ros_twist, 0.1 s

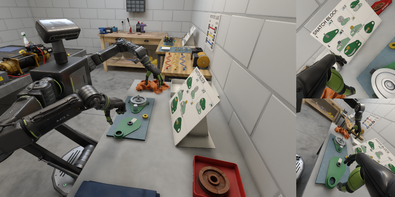R 371 -195 126, 8 14 -99, 35 92 16, 64, tips 15 8 124, 23 86 126, 6 86 125, -10 40 66, -21 39 60. L 504 197 130, 0 0 -100, -97 25 0, 80, tips 15 1 124, 23 -94 125, 6 -94 126, -10 -40 66, -21 -39 59. Base. Camera 599 -773 575, -11 86 -50, 99 14 2

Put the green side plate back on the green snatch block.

right_twist: {linear: {x: 0.013, y: -0.003, z: -0.006}, angular: {x: 0.00, y: 0.00, z: 0.00}}
right_gripper: {position: 0.064}
right_thumb: {thumb_x: 0.000, thumb_y: 0.000, thumb_z: 0.000}
right_index: {index_x: 0.000, index_y: 0.000, index_z: 0.000}
right_middle: {middle_x: 0.000, middle_y: 0.000, middle_z: 0.000}
right_ring: {ring_x: 0.000, ring_y: 0.000, ring_z: 0.000}
right_little: {little_x: 0.000, little_y: 0.000, little_z: 0.000}
left_twist: {linear: {x: 0.013, y: -0.003, z: -0.007}, angular: {x: 0.00, y: 0.00, z: 0.00}}
left_gripper: {position: 0.080}
left_thumb: {thumb_x: 0.000, thumb_y: 0.000, thumb_z: 0.000}
left_index: {index_x: 0.000, index_y: 0.000, index_z: 0.000}
left_middle: {middle_x: 0.000, middle_y: 0.000, middle_z: 0.000}
left_ring: {ring_x: 0.000, ring_y: 0.000, ring_z: 0.000}
left_little: {little_x: 0.000, little_y: 0.000, little_z: 0.000}
cmd_vel: {linear: {x: 0.000, y: 0.000}, angular: {z: 0.00}}
